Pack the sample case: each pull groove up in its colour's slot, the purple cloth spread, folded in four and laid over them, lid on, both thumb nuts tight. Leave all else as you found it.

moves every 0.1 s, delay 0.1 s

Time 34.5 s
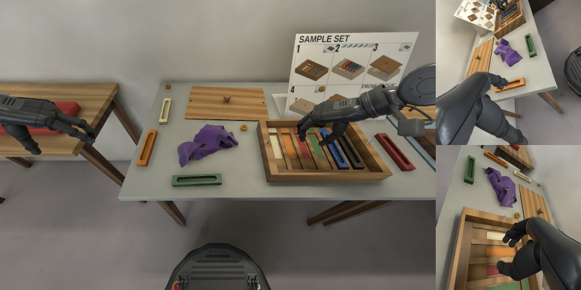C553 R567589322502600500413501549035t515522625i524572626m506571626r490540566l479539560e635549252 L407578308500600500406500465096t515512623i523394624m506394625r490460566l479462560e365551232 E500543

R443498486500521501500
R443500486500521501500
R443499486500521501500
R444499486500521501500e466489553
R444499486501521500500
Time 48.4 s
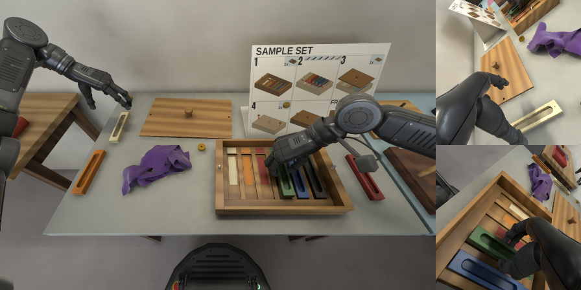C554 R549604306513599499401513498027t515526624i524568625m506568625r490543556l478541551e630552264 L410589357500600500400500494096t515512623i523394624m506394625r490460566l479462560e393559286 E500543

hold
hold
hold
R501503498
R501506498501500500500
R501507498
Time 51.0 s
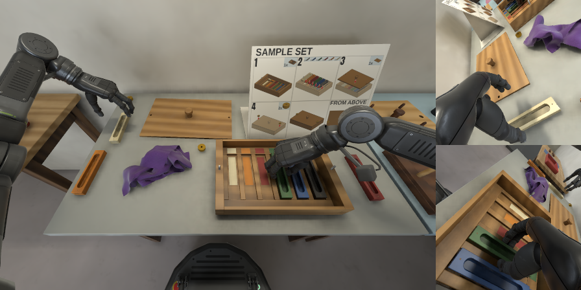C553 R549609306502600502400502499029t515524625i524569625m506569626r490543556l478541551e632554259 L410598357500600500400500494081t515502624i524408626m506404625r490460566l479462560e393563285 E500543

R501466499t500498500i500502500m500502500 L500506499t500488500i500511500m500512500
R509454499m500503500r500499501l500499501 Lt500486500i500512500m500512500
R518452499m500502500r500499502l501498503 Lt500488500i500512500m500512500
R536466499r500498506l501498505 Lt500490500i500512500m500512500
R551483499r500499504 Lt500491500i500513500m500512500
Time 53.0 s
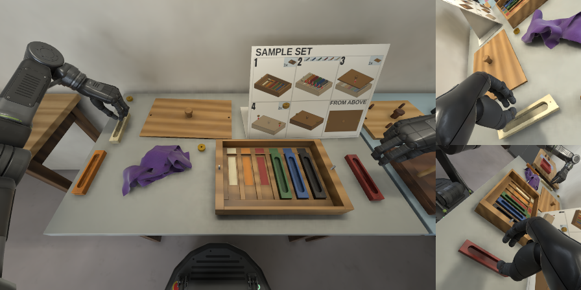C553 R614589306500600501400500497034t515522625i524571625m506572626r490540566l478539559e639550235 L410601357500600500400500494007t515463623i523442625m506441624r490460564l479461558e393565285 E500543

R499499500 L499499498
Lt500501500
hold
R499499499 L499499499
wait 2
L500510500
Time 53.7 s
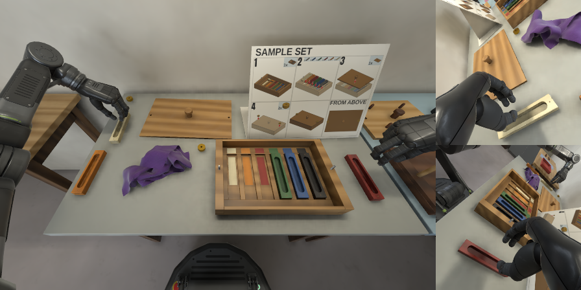C553 R614589306500600501400500497034t515522625i524571625m506572626r490540566l478539559e639550235 L410601357500600500400500494012t515467624i523440625m506439625r490460566l479461560e393565284 E500543

L499521500
L499527500
L499523500500501500500
L500514499
hold
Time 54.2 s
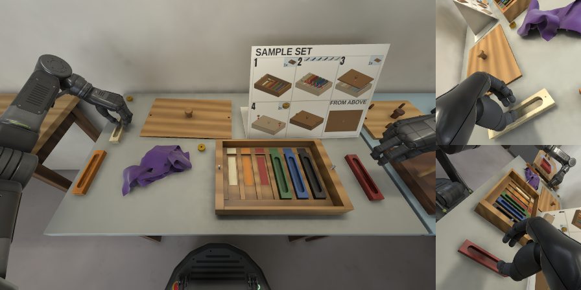C553 R614589306500600501400500497034t515522625i524571625m506572626r490540566l478539559e639550235 L410611357500600500400500494012t515467624i523440625m506439625r490460566l479461560e395569284 E500543

hold
hold
Lt500496500i500503500m500505500
hold
Lt500496500i500504500m500505500
L500499499t500496500i500504500m500505500
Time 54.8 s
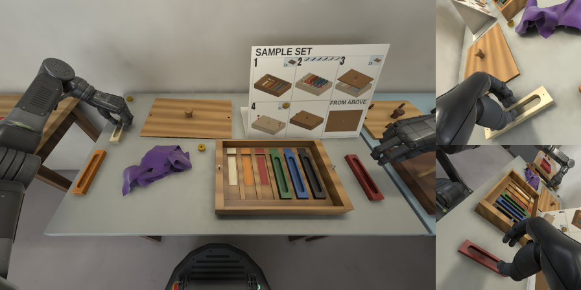C553 R614589306500600501400500497034t515522625i524571625m506572626r490540566l478539559e639550235 L410611357500600500400500494006t515464624i523442625m506444625r490460566l479461560e394569284 E500543

Lt500501500i500504500m500500499
Lt500499499i500499500m500501499
Lt501493498i500501499m500503498r500500499l500500499
Lt501488496i499503498m500505498r500500497l501500497
Lt501488496i499505498m499506498
Lr500500497l501499497
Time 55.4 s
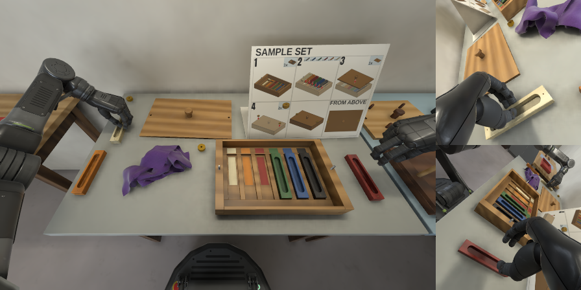C553 R614589306500600501400500497034t515522625i524571625m506572626r490540566l478539559e639550235 L410611357500600500400500494003t515462624i524444625m507445625r490460564l479461558e394569284 E500543

L500490499t501490497r500500497
L499476499l500500498
L500460499r500500497l500500498
L501451498500500501500
L512454494500500502500r500499497l500499498
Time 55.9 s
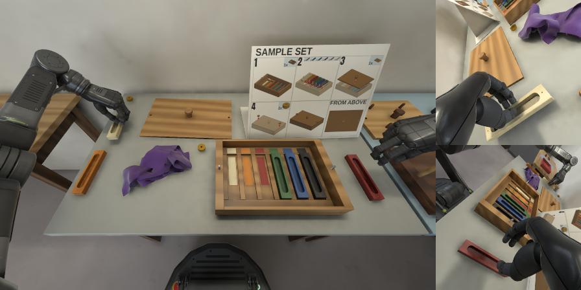C553 R614589306500600501400500497034t515522625i524571625m506572626r490540566l478539559e639550235 L410603357500600500400500494003t515462624i524444625m506445625r490460560l479460554e394566285 E500543

L528466486499500502500e492494494
L542481478499501502500
L549491474499501502500r499499499l500499498
L552497473499501502500
L554499473499501502500
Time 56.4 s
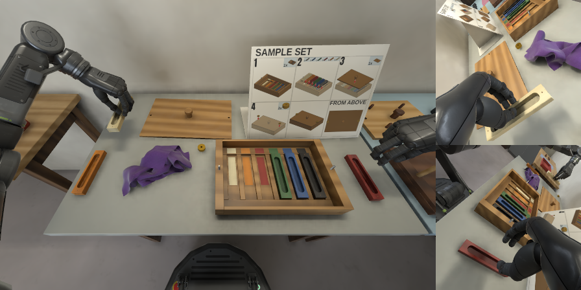C553 R614589306500600501400500497034t515522625i524571625m506572626r490540566l478539559e639550235 L424589350496600499400496495003t515462624i524444625m506445625r490459557l478459552e390565282 E500543

L553500473499501502500m500506497r500499499
L554499473499501502500
R499498499 L554499473499501502500e508504506
L553499473499501502500
L552499473
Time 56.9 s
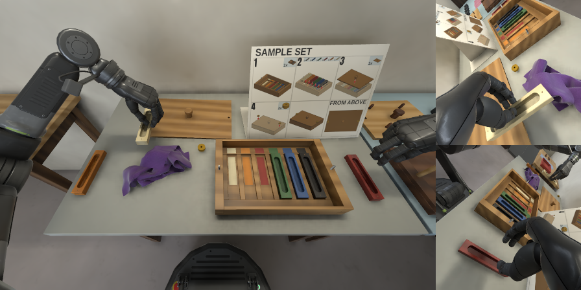C553 R614589306500600501400500497034t515522625i524571625m506572626r490540566l478539559e639550235 L451589337491600498400491497003t515462624i524444625m506446625r490457556l478458551e392569282 E500543

L553499473499500501500
L552499473499501502500
L553499473499501502500
L552499473500501502500
L552499473500501502500
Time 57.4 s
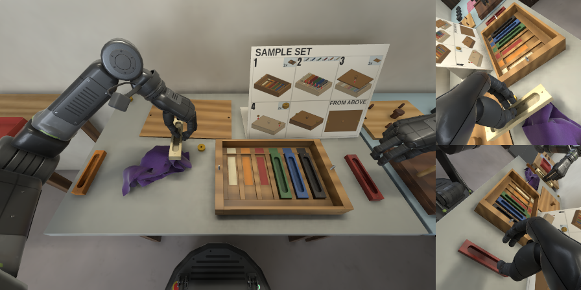C553 R614589306500600501400500497034t515522625i524571625m506572626r490540566l478539559e639550235 L480589323487599496401487498003t515462624i524444625m506446625r490457556l478458551e405571292 E500543

L552499473500501502500
L552499473499501502500
L552500473499501502500t500490497i499504499e541495518
L551502474499500502500
L543511477500500502500
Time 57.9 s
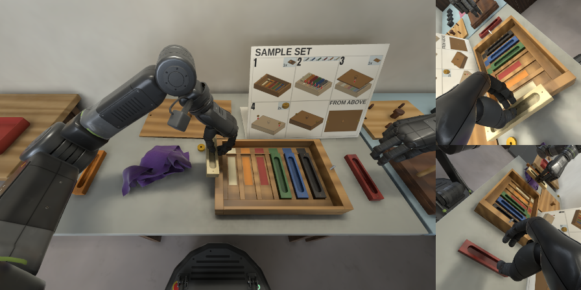C553 R614589306500600501400500497034t515522625i524571625m506572626r490540566l478539559e639550235 L506589310482598496402482500003t515462624i523444625m506446625r490457556l478458551e424569301 E500543

L529522484
L514532491
L504535496
L500528499
L499515499
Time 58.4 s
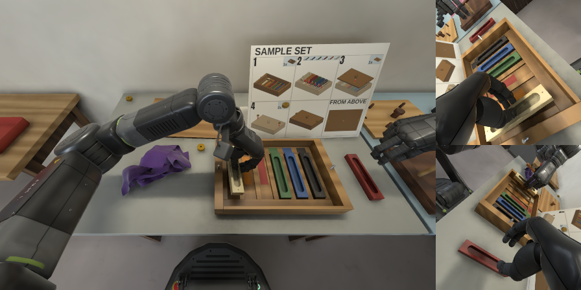C554 R614589306500600501400500497034t515522625i524571625m506572626r490540566l478539559e638550235 L516600305481598495402481500003t515462624i523444625m506446625r490457556l478458551e430575300 E500543

hold
hold
hold
L499498500
hold
L499500500499502500500
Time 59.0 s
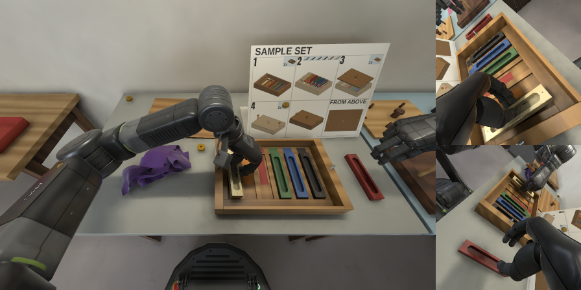C554 R614589306500600501400500497034t515522625i524571625m506572626r490540566l478539559e638550235 L516604305481598496402481500003t515462624i523444625m506446625r490457556l478458551e429577299 E500543

L498503499499506500500
L498505499499506500500
L498505499499504500500
L498504500
L499502502
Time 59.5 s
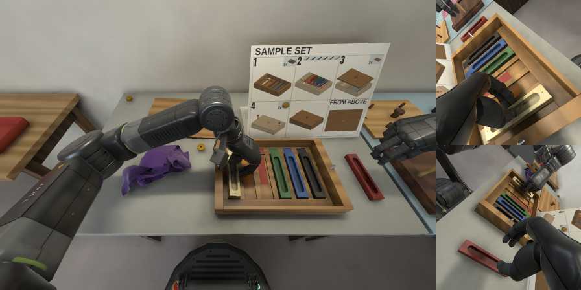C554 R614589306500600501400500497034t515522625i524571625m506572626r490540566l478539559e638550235 L516606305481598495402481507003t515462624i523444625m506446625r490457556l478458551e429578299 E500543

L499501502501500500500
L499501499504500500500
L500501497
L502500497503500499500t499490497
L502500499501500494500
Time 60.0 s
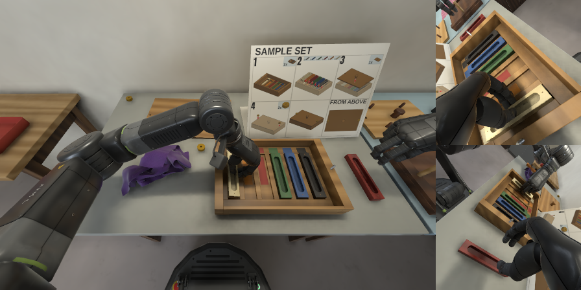C554 R614589306500600501400500497034t515522625i524571625m506572626r490540566l478539559e638550235 L516608305480598498402481507003t515462624i523444625m506446625r490457556l478458551e429579299 E500543

L497501499501500486500
L493501500500500483500
hold
L498499499500500496500
hold
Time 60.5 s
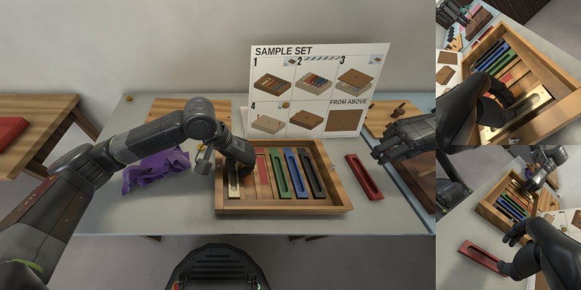C554 R614588306500600501400500497034t515522625i524571625m506572626r490540566l478539559e639550235 L516608306498600500400498506003t514462624i523444625m506446625r490457556l478458551e422585294 E500543

hold
Lt500492498i500503499m500505498
Lt500497499i500501499m500502499
Lt500501500i500499500m500499500
Lt500501500i500499500m500498500
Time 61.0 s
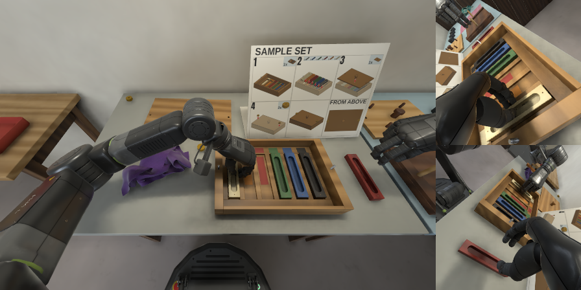C554 R614589306500600501400500497034t515522625i524571625m506572626r490540566l478539559e639550235 L516608306498600500400498506003t515463625i524444625m506445625r490457556l478458551e421585294 E500543

Lt500501500i500498500m500498500
Lt500502500i500497500m500497500
Lt500503500i500497500
Lm500497500r500501502l500501501
Lt500501500r500502503
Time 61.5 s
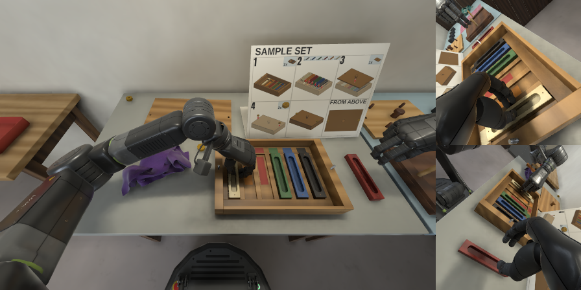C554 R614589306500600501400500497034t515522625i524571625m506572626r490540566l478539559e639550235 L516608306498600500400498506010t514466625i524441625m506442625r490457556l478458551e421585294 E500543

Ll500501501
L499496499r500500502l500500501
L499484499r500500502l501500502
L498468499
L493456500r500500502l501501504
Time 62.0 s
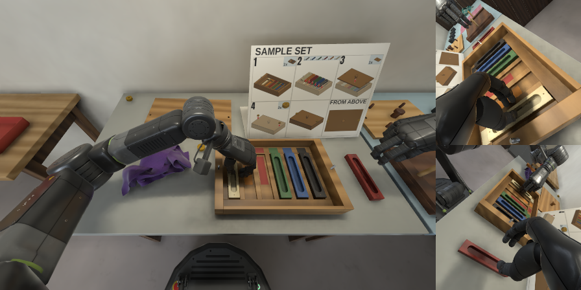C554 R614589306500600501400500497034t515522625i524571625m506572626r490540566l478539559e639550235 L516605305498600500400498506012t515467625i524440625m506440625r490459560l478460553e422582295 E500543

L485453500500499500500r500500504l500501504
L468465501r500500504l500501504
L453480501r500501503
L442493501r500500502l500500502
L442498501500499499500e451498474
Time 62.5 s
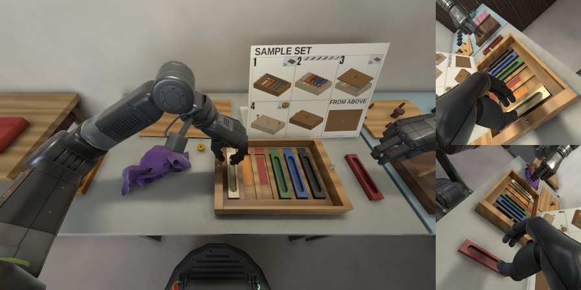C554 R614589306500600501400500497034t515522625i524571625m506572626r490540566l478539559e638550235 L502589306498600500400498505012t515467625i524440625m506440625r490460565l478461558e409575293 E500543

L442500501r500500501
L442499501
L442499501
L442499501
L442500501499499500500
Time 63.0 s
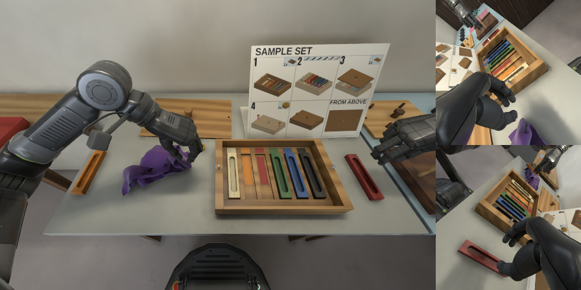C553 R614589306500600501400500497034t515522625i524571625m506572626r490540566l478539559e639550235 L477588307499600500400499504012t515467625i524440625m506440625r490460566l478461559e391574280 E500543

L442500502
L441499502500499500500
L441499502
L442499501500499501500
L443500501
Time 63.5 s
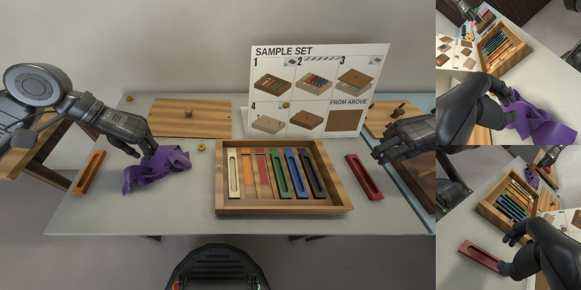C553 R614589306500600501400500497034t515522625i524571625m506572626r490540566l478539559e639550235 L445589308500600500400500503012t515467625i524440625m506440625r490460566l478461559e373569257 E500543

L442499501500499500500e483482467
L442499501e486482470
L441499502500499500500e489483474
L442501502
L447508501
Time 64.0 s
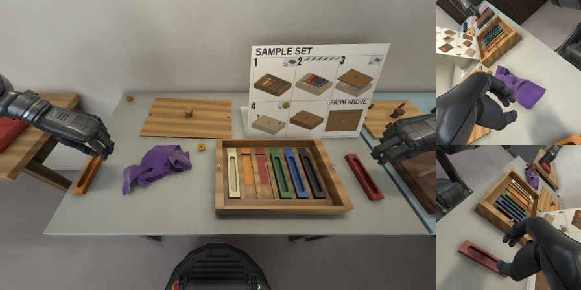C553 R614589306500600501400500497034t515522625i524571625m506572626r490540566l478539559e639550235 L417588309501600500400501501012t515467625i524440625m506440625r490460566l478461559e367561243 E500543

L454516501
L469527500
L483532500
L494524500
hold
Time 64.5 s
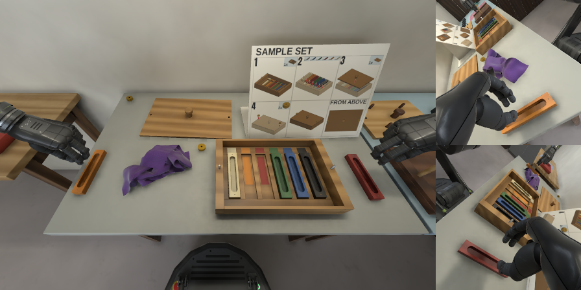C553 R614588306500600501400500497034t515522625i524571625m506572626r490540566l478539559e639550235 L400600309500600500400500501012t515467625i524440625m506440625r490460566l478461559e366560238 E500543

hold
hold
L500499499
Lt500502500i500497500m500497500
L500502499500499500500t500508500i500492500m500492500
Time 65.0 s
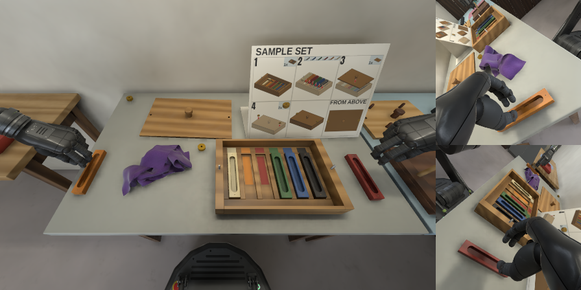C553 R614588306500600501400500497034t515522625i524571625m506572626r490540566l478539559e639550235 L400601309500600500400500501013t514467625i524439625m506439625r490460566l478461559e366560238 E500543

L500504500t501513500i500487500m500487500
L500505499t501512499i500489500m500489500
L500505499
L500505499t500503500
L500506500m500499500
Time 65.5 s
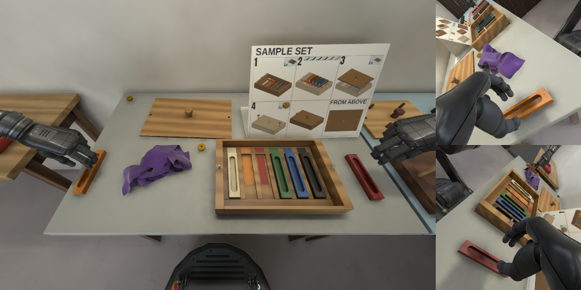C553 R614589306500600501400500497034t515522625i524571625m506572626r490540566l478539559e639550235 L400603309500600500400500501040t515481624i524426625m506426625r490460566l478461559e366560238 E500543

L500508500
L500510500
L500515499
L500518499
L500513499
